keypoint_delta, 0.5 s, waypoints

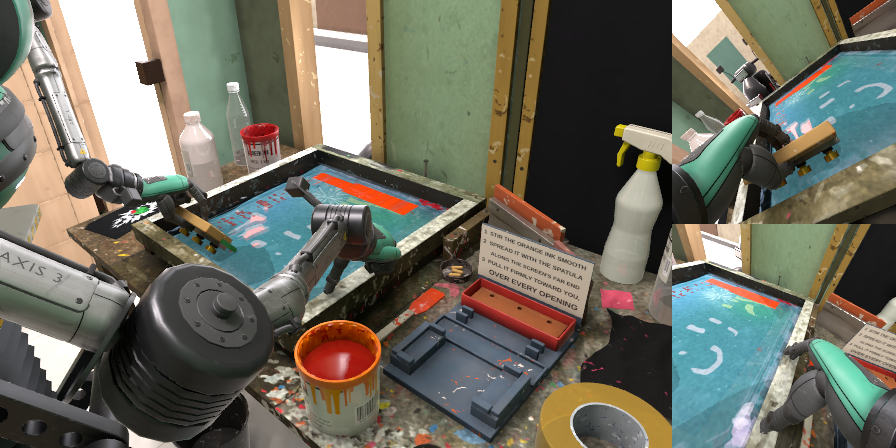R -4 512 713, -26 92 28, 70 -2 72, 96, tips 15 -12 123, 23 106 124, 6 106 125, -10 40 66, -22 39 60. L -317 509 906, 26 94 20, -67 33 -67, 14, tips 15 -33 123, 25 -61 125, 7 -63 124, -10 -43 56, -22 -42 51. Base. Camera 597, -3 51 86, 100 7 0

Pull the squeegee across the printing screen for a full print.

R501509501496496494496504495t500499500i500500500m496498501r500500500l500500500 L500511501495499500477511482t507454470i494528487m498527487r500501500l500500500 B500500500
